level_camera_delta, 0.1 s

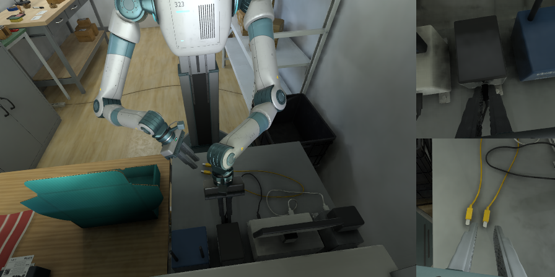R -91 714 504, 52 85 -10, -18 0 -98, 28. L 28 733 264, 5 90 -43, -99 0 -11, 11. Base. Camera 788, -4 74 67, 100 5 0

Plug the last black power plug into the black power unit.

R500500499 L501499492498500499490 B500500500
